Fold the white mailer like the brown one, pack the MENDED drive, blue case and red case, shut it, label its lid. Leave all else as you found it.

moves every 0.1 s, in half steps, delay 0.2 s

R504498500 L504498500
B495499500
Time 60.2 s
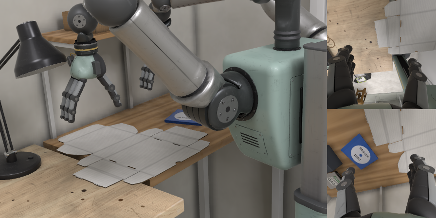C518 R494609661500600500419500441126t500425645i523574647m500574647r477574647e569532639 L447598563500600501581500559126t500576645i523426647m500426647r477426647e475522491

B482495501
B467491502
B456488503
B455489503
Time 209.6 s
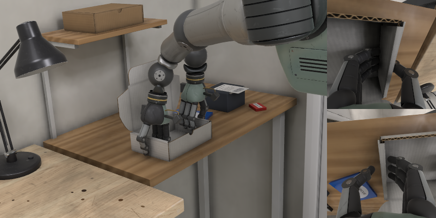C518 R518642639496600504434500425030t500475645i523523646m500523647r477523647e586536633 L481648601480597485437476426010t500516643i523489642m500489642r477488643e516548546

Li500489506m500491504r500493502
Li500489506m500491504
L501514490i500488506r500494502
Li500488506m500491504r500495502
Li500487506m500491504r500495503
R498494498 L501514490500500500500t500503501i500484507m500487505r500493503
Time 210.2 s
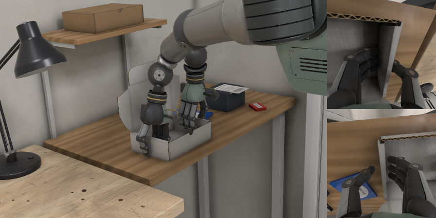C518 R518642639496600504434500425030t500475645i523523646m500523647r477523647e586536633 L481647601480597485437476426012t500516643i523487643m500487643r477485644e516548546

R496466496506500494500 L502502492502500498500t500507502i500478507m500482505r500488504
R494438496510500492500 L504486494506500496500t500507502i500475507m500480505r500486504
R504436506500500500500 L502460494513502489500t500506501i500475505m500481504r500487503
R521448519487500513500 L498432494519502483500t500504500i500479502m500489501r500497500
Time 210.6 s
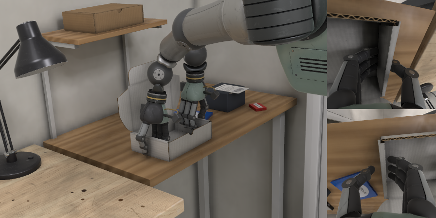C518 R518640639498600505434502425030t500475645i523523646m500523647r477523647e585534633 L481646601481597485437477426017t500518644i523485645m500483646r477481646e514547546

R523466519487500513500 L489424487523502481500i500501498m500505498r500504498
R514482509 L485434475525502479500i500512497m500510498r500506498
R504496496498500502500 L483456473521502481500t500501500i500515497m500510498r500505499
R498500494 L485478483511500489500
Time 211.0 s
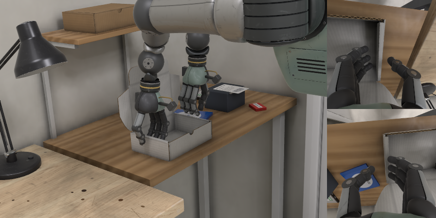C518 R520629642493600500434496425030t500475645i523523646m500523647r477523647e594529637 L480635600491600498434492425039t500524645i523461650m500467649r477472648e491534534

L496494492i500505499
hold
hold
Li500501500
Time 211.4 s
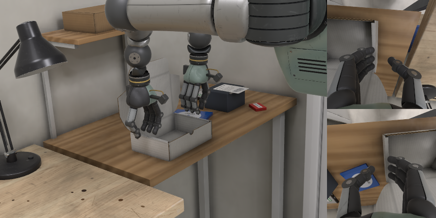C518 R520628642492600500434495425030t500475645i523523646m500523647r477523647e595529637 L477629597499600508434505425030t500524645i523476647m500476647r477477647e480530522

hold
R498508500 L502508494
R498522506500498500500 L506522494
R500528506 L508526494
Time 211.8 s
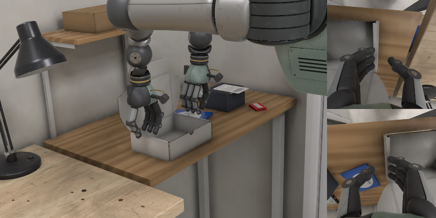C518 R521629642492600499434495425030t500475645i523523646m500523647r477523647e595529637 L478629597499600507434505425030t500524645i523477647m500476647r477477647e480530523

R500522502 L504520496
R502520498 L502524494
R502528500502500498500i500502502 L500530494i500497502
R502530500 L500532492i500496503
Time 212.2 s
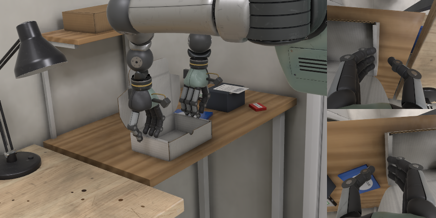C518 R520632643492600499435494424030t500475645i523521645m500522646r477523647e594531637 L479632597500600508434506425030t500524645i523479645m500476647r477477647e481533523

Ri500504504m500502502 L500530492498500502500i500495504
Ri500505504m500503502 Li500495505
Ri500506504m500504503r500502501 Li500494506
Ri500507505m500505503r500503501 Li500493507
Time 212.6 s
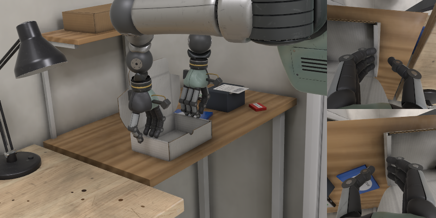C518 R520633643492600498435493424028t500475645i523520644m500520645r477521646e593532636 L479633598501600509435507425030t500524645i523480643m500476647r477477647e481534523

R506528502i500508505 Li500492507
Ri500509505m500506503r500503501 L499526490i500491507
R504512500i500509505m500506503r500503501 L498510490i500490507
R500490498i500510505m500507503 L498488490496502506500i500490507
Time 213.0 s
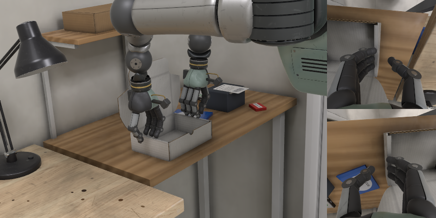C518 R520633643492600497435493424028t500475645i523520645m500521646r477522646e593532636 L479633598502600509435508425030t500524645i523480644m500476647r477477647e481534523

R498494496r500501500 L497468484496502506500i500490505
R498510494i500508503m500502501r500499500 L493450472496500508500i500495502
R504524494i500503501m500498499 L483442449i500504497
R506534496i500503501m500496498e488514495 L472452429498500504500i500506496e465458450
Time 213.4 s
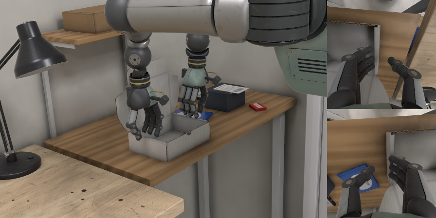C518 R519632643493600498435494424034t500475645i523525648m500527649r477524647e593531637 L478629596500600506434505425030t500524645i523471651m500476647r477477647e480532522

R506538496i500503501 L464464424496500502500e467448444
Rm500497499 L464466430496500502500i500502498
L476476451
Ri500507504 L489490479
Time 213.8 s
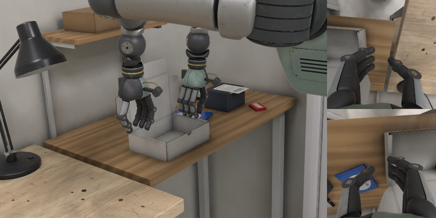C518 R518632642492600498435493424030t500475645i523521645m500523646r477523647e592531636 L472618581496600505434501425030t500524645i523476647m500476647r477477647e473522511

Ri500508504 L498496496
Rm500500501r500501500 L502498502498500500500
Ri500509505
Ri500509505
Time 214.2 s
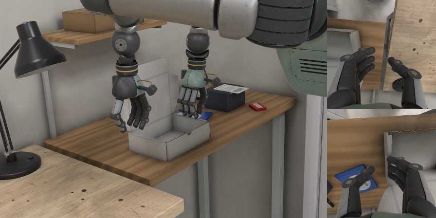C518 R518632642491600497435492424030t500475645i523521645m500523646r477523647e592531636 L470616576496600504434501425030t500524645i523477646m500476647r477477647e469519504

Ri500509505
Ri500510505
Rm500499501 L500502504
Rm500499502 L500502506
Ri500511506 L500502508
